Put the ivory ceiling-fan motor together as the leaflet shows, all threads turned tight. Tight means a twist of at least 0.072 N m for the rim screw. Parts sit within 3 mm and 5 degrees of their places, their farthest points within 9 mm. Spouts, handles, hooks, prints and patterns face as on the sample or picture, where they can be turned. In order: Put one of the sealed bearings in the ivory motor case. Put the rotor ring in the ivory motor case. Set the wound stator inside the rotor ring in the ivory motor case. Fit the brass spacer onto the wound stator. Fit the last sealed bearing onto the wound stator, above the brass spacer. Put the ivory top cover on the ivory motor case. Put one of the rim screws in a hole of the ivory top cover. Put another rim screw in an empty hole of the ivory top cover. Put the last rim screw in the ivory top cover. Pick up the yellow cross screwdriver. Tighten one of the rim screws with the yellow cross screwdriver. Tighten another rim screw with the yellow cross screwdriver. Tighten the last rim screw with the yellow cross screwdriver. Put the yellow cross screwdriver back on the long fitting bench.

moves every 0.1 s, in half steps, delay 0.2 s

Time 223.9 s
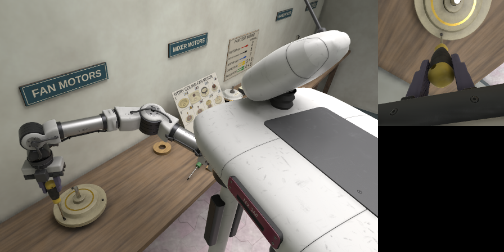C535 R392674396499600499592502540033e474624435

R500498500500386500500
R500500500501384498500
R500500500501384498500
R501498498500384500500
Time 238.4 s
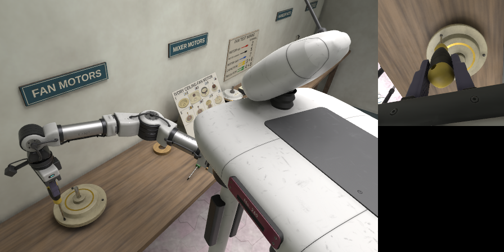C535 R392676397500600500442500581033e473630436

R501506498500576500500
R500506500500564500500
R500506500498562499500
R500506500498560499500
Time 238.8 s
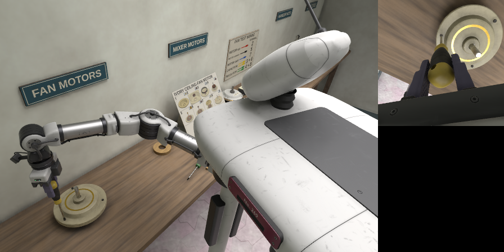C535 R393676396500600500499500600033e473629436

R500506500500560500500
R500506500500560500500
R500506500500562500500
R500506500500562500500
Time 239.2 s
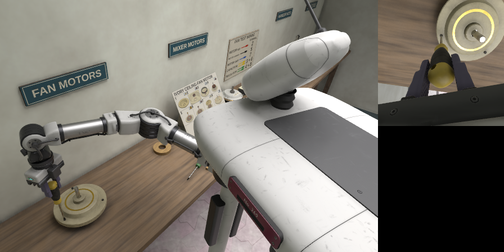C535 R393676396499600500538501592033e474628436

R500506500500562500500
R500506500500560500500
R499506502498556499500e503506505
R499506502498538499500
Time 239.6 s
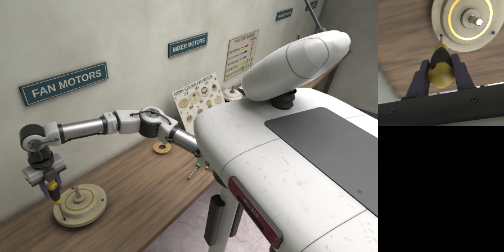C535 R393676396499600500572501569033e474627436

R500506500500518500500
hold
hold
hold
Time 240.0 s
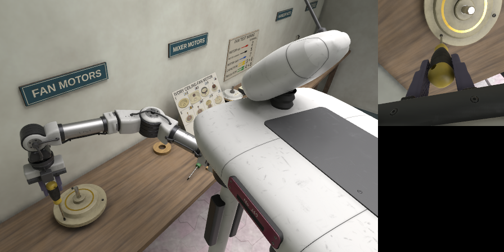C535 R393676396499600500585501552033e474627436

R497506501498524499500
R497506501500546500500
R499506502500560500500
R500506500500560500500
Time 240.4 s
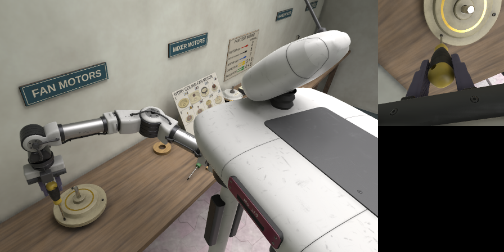C535 R392676397499600500590501544033e474627436

R499506502499562502500
R500506500500562500500
R499506502500562500500
R500500500500486500500
